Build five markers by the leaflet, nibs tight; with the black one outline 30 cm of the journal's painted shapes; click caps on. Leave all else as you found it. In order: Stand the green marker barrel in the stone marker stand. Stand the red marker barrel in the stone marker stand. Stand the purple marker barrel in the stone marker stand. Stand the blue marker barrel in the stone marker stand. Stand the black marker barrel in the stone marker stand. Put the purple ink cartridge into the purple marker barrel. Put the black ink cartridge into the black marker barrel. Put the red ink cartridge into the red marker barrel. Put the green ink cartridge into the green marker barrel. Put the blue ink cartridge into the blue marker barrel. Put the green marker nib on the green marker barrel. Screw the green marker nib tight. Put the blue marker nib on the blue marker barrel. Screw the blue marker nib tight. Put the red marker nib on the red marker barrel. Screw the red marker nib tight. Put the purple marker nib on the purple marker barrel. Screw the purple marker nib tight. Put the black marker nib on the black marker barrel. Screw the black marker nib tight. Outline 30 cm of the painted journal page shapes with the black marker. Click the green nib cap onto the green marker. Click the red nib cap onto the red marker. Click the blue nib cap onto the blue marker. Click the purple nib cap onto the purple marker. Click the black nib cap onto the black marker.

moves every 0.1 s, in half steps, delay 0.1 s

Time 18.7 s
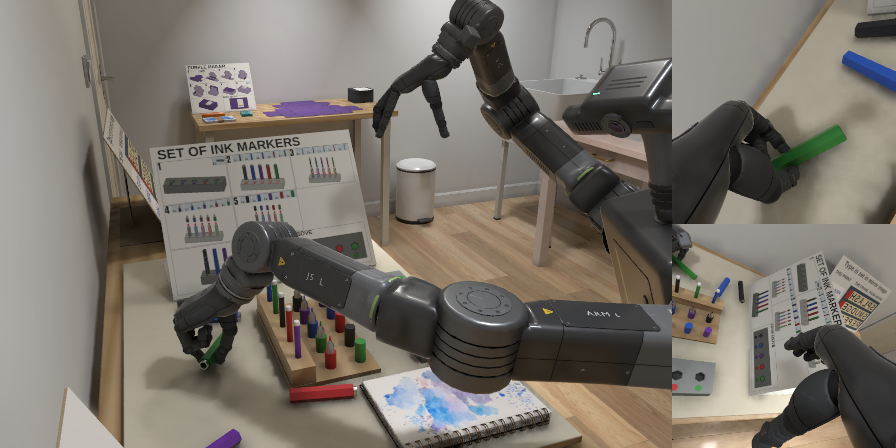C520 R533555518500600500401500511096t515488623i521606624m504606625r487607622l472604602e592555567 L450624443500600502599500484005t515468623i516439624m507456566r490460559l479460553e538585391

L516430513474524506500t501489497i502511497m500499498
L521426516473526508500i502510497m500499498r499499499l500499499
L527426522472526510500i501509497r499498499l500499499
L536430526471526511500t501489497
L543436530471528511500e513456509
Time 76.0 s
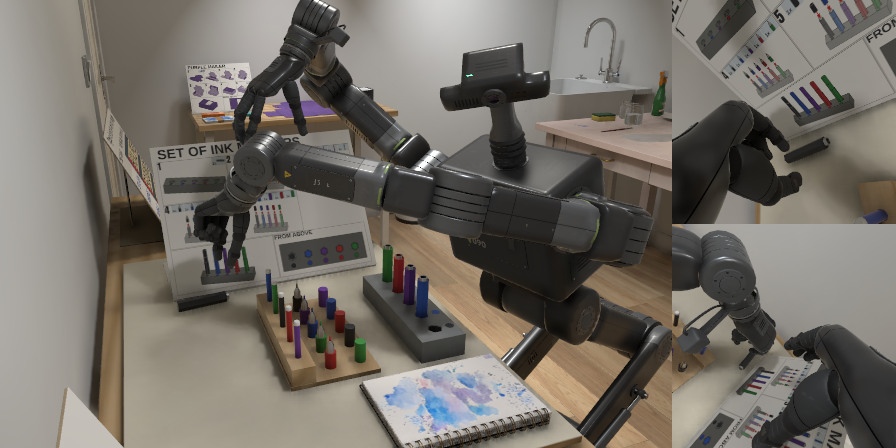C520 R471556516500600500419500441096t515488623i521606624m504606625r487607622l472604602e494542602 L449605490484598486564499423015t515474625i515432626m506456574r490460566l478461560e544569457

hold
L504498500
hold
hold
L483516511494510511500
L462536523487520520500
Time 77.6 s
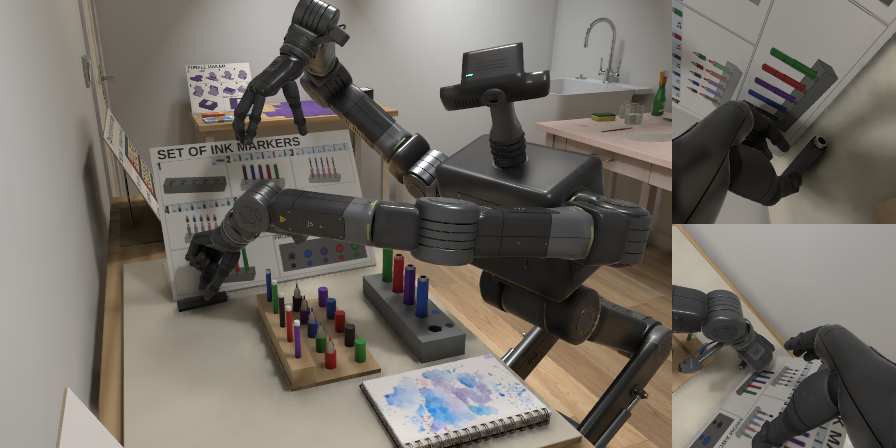C520 R471555516500600500419500441096t515488623i521606624m504606625r487607622l472604602e494542602 L438622496457588479544500410015t515474625i515432626m506456574r490460566l478461560e541580458

L503498499500500500500
hold
hold
hold
L504508500
L503522499t500497500i500505500
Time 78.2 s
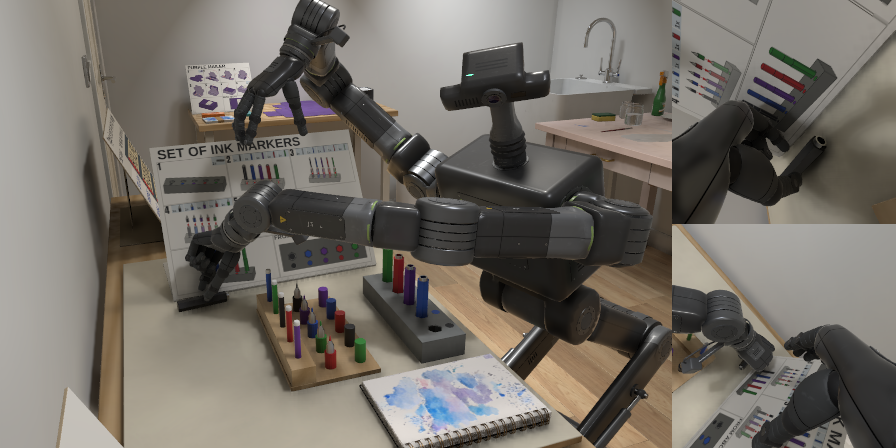C520 R471556516500600500419500441096t515488623i521606624m504606625r487607622l472604602e494542602 L438623496457588479544500410015t515474625i515432626m506456574r490460566l478461560e541581458

L503528499t500494500i500507500
L503522499i500507500
Lt500495500i501507500
Lt501495498i501507498
L503504499t502486495i503516494m500500498r500499498l501500498
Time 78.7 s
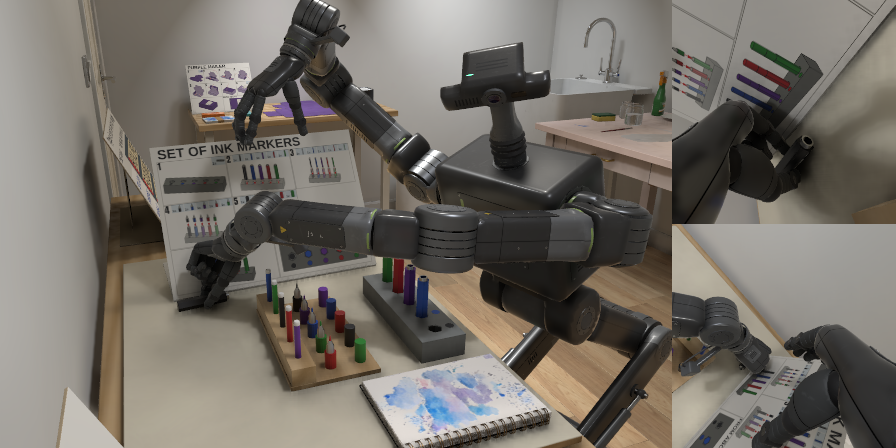C520 R471555516500600500419500441096t515488623i521606624m504606625r487607622l472604602e494542602 L438627496457588479544500410008t515470625i515437626m506456574r490460566l478461560e540583458

Lt502478492i504524490m500500497r500500497
Lt503477491i505525489l501500497
L505496496t502478492m500500497r500500497
L505482496m500500497r500500497l501500497
L506462497503496495500m500500497r500500497
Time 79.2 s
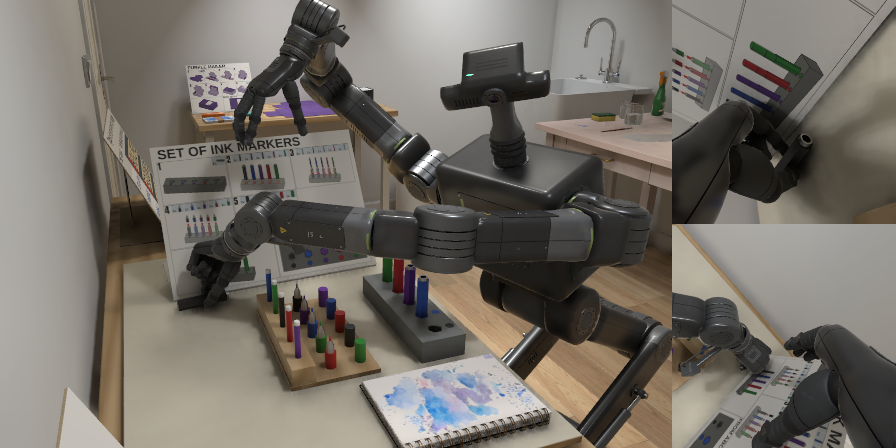C520 R471556517500600500419500441096t515488623i521606624m504606625r487607622l472604602e494542602 L438627496457588479544500410005t515468624i515440625m507456571r490460563l479461557e540584458

L511444497506490489500t501484495i503516495m500500497r500500497l500500498
L519430494510484482500t500490497i501509497m500500497r500500497l500500498
L529424489513480477500m500500497l500500498
L539422483515478476500m500500497r500499498l500499498
L549426477518476476500m500500497l500499498
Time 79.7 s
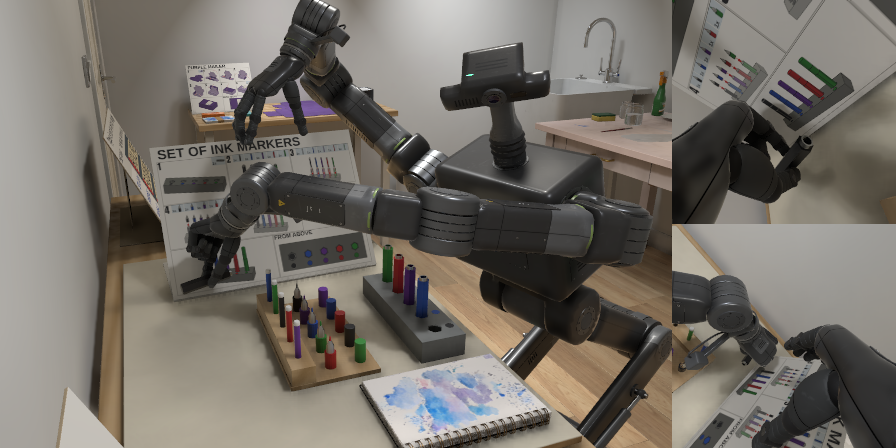C520 R471555517500600500419500441096t515488623i521606624m504606625r487607622l472604602e494542602 L441614494469593481553500415006t515469624i516440625m507456566r491460559l479460554e541576460

L559430471519476474500
L566438470521476475500t501488497i502511497m500499498r499499499l500499499
L570444468521476478500t501485496i502514496l500499499e534462446
L573450467521476478500t501483495i503516495r499499499e541466442
L577454464521478478500t501481493i503518493r500499499e547474439
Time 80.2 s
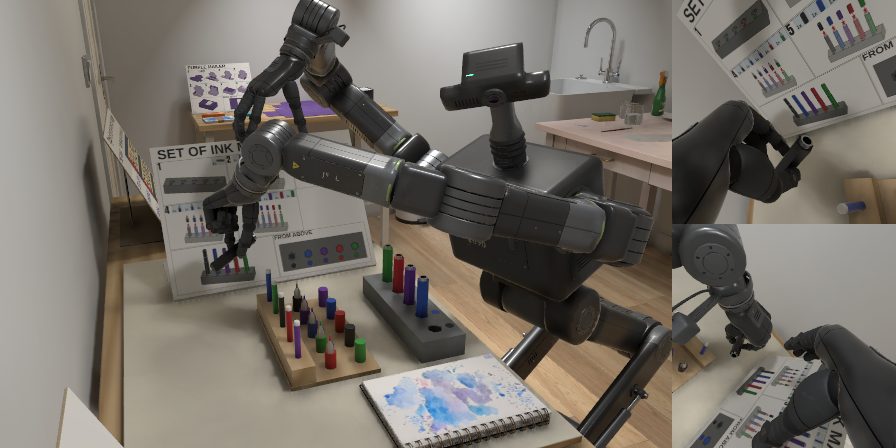C520 R471556516500600500419500441096t515488623i521606624m504606625r487607622l472604602e494542602 L456599488492599493569501428006t516469624i516440625m507455563r490459557l478459551e548566450

L579458464523478479500t502479492i504521491e549482436
L579464464525476479500t502476491i504523490r500498499e554486434
L580468462527476480500i504522491
L581472460526476482500
L583476461528478483500
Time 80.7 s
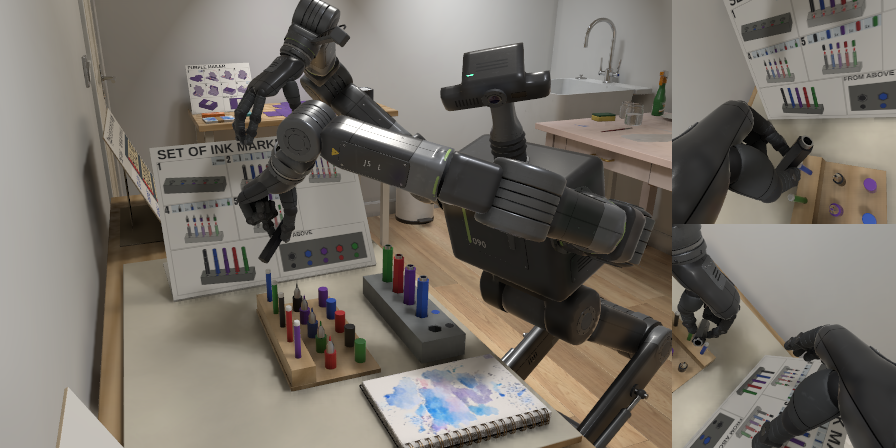C520 R471556516500600500419500441096t515488623i521606624m504606625r487607622l472604602e494542602 L476589480509599514583501444006t516469624i516441625m507455562r490457556l478458551e562561433

L586480460529478484500e573508433
L587484461529476484500e581514435
L588488460528476486500e588516439
L588492460530478487500e594524442
L588496460531478490500t504476491e600530447
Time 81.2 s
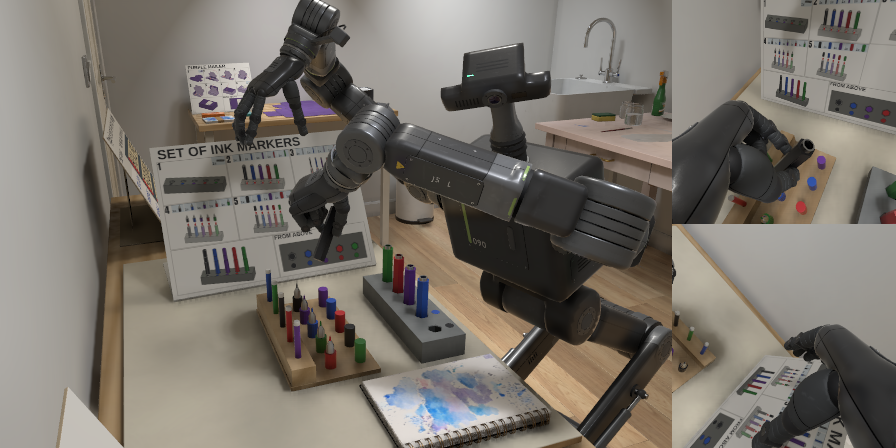C520 R471556516500600500419500441096t515488623i521606624m504606625r487607622l472604602e494542602 L497584471516590540593501463005t515468624i518441625m507455562r490457556l478458551e582563416

L588502460531476490500e603536454
L588508460530476491500e606544460
L587514461531478494500t504483494i500515494e610544469
L586526463531478494500t504489497i499509497e615554477
L584534464531478494500i499509497e617558487
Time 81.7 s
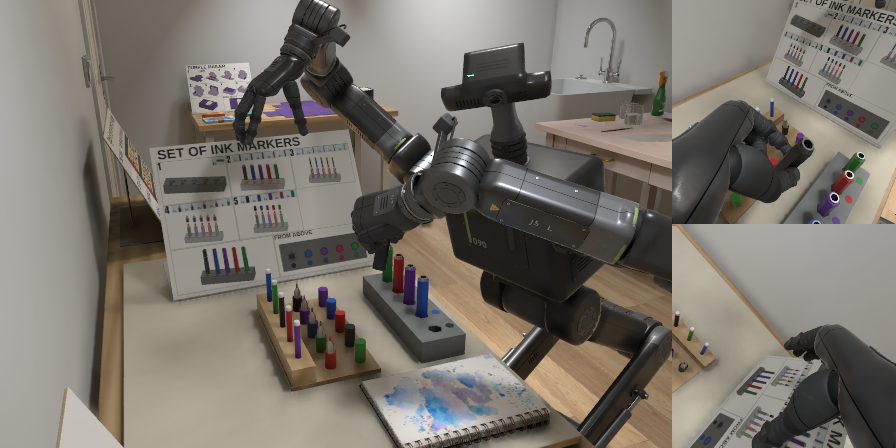C520 R471556516500600500419500441096t515488623i521606624m504606625r487607622l472604602e494542602 L519585462511575565598501483005t515468624i518441625m507455562r490457556l478458551e610572405

L575546468530478496500e611558497
L560556474530478498500t500489497
L546560482528480499500
L532560488523484499500
L517550494516488500500
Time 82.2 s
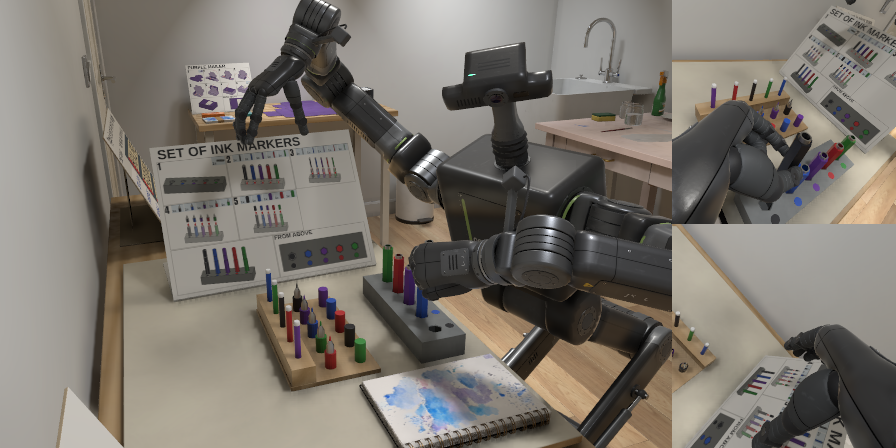C520 R472555516500600500419500441096t515488623i521606624m504606625r487607622l472604602e494542602 L536597455497555583600501503006t518469624i516440625m507455562r490457556l478458551e637586405

L508538498
L504522500503498499500
Lt498489497
hold
hold
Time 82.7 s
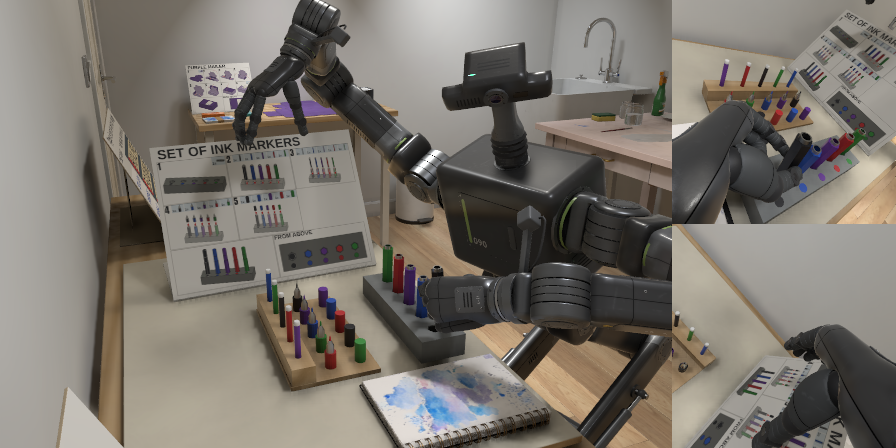C520 R471556516500600500419500441096t515488623i521606624m504606625r487607622l472604602e494542602 L538605454493548587600500508006t518469624i516440625m507455562r490457556l478458551e643591406

hold
hold
L498498504
hold
hold
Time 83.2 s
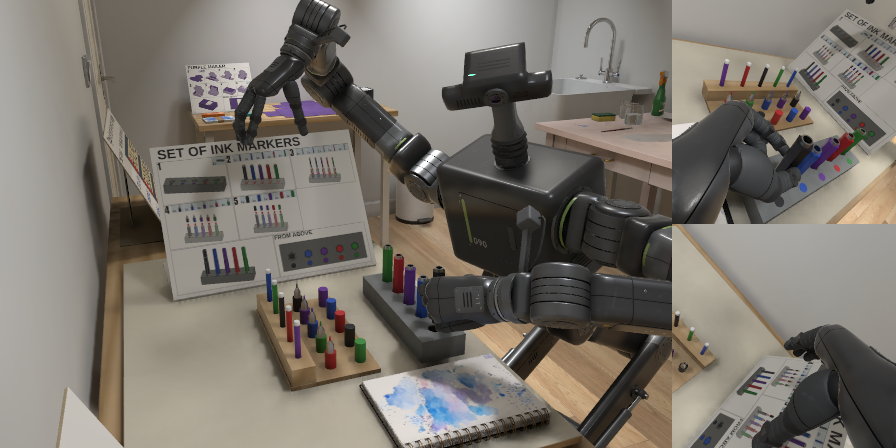C520 R471555516500600500419500441096t515488623i521606624m504606625r487607622l472604602e494542602 L538605454493548587600500508006t516469624i516440625m507455562r490457556l478458551e643591406

hold
hold
L502502501497500501500
L500504500496502500500
L500506500496502500500
L500506500494504499500
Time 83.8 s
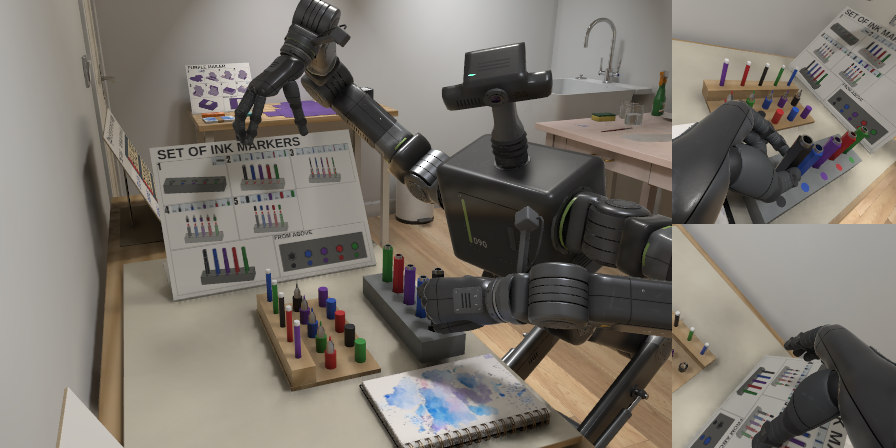C520 R472555516500600500419500441096t515488623i521606624m504606625r487607622l472604602e494542602 L537606454494550586600500507006t516469624i516440625m507455562r490457556l478458551e643591406

L500506500496502500500
L499504502
L501506503
L501506503
L502506501
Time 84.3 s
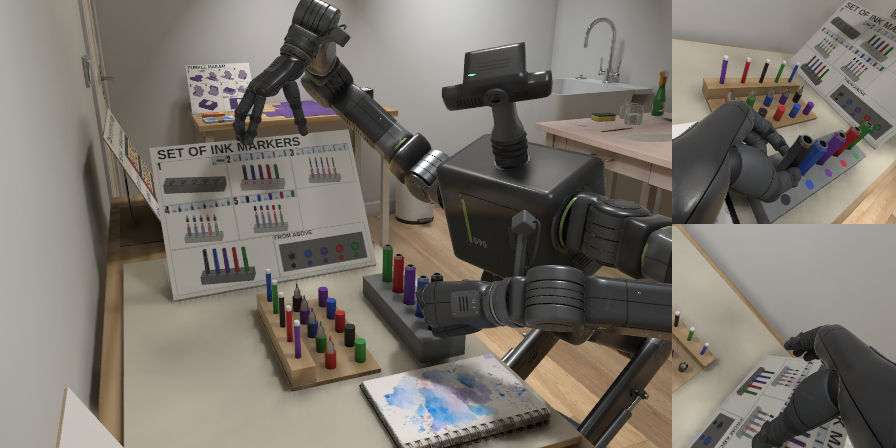C520 R471555516500600500419500441096t515488623i521606624m504606625r487607622l472604602e494542602 L537608454495552585600500506006t516469624i516440625m507455562r490457556l478458551e642591406

L502506501t500487496i502510497
L502498501t499485495i502513496
Lt499484494i502514495
Lt499484495
hold
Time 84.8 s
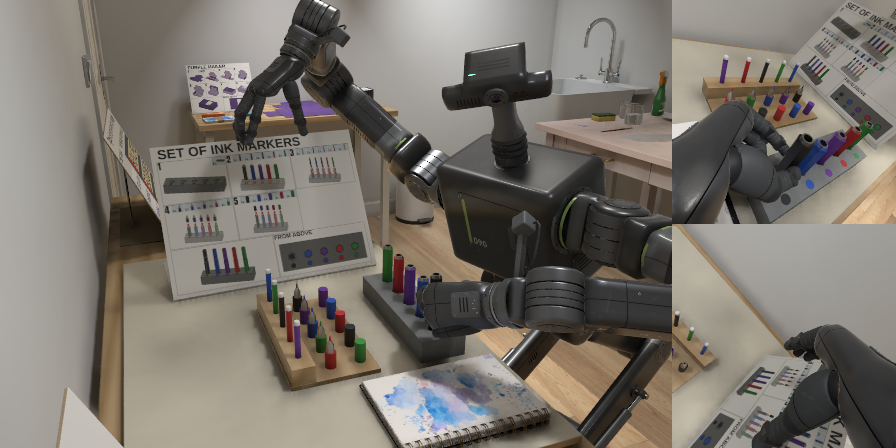C520 R471556516500600500419500441096t515488623i521606624m504606625r487607622l472604602e494542602 L537608454494552585600500507006t517468624i516440625m507455562r490457556l478458551e642591406

Lt499485495
hold
L502496501t500482494i503517494
L502490501t500480493i503519493
L502486501t501478492i504521492
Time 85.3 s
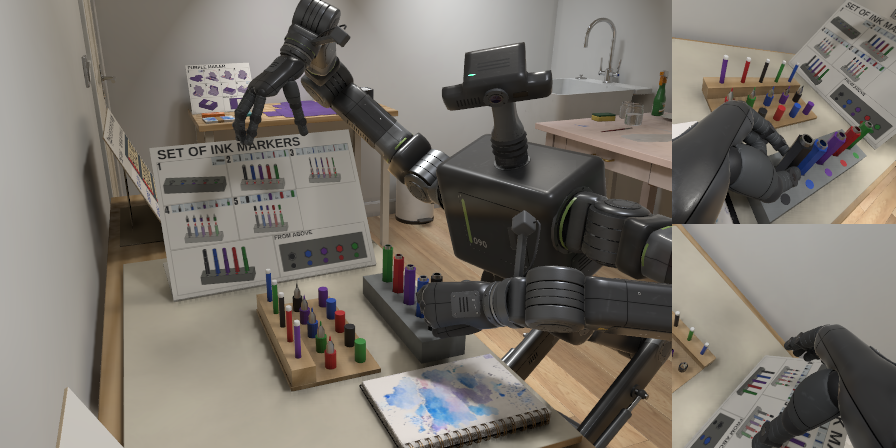C520 R471556516500600500419500441096t515488623i521606624m504606625r487607622l472604602e494542602 L537608454495552585600500506006t516468624i516440625m507455562r490457556l478458551e642591406

L503488499501502503500t500485495i502514495
L504494500501504503500t500490497i502509497
hold
hold
Li501510497
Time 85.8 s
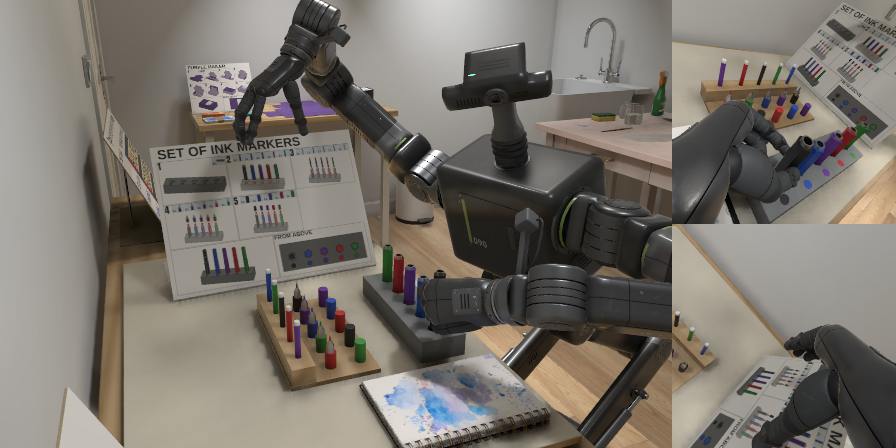C520 R471555516500600500419500441096t515488623i521606624m504606625r487607622l472604602e494542602 L538607454495551586600501505006t515468624i516440625m507455562r490457556l478458551e642591406

L501498503500498496500
L501500503500494491500
L501502503499494490500
L501504503
L501506503
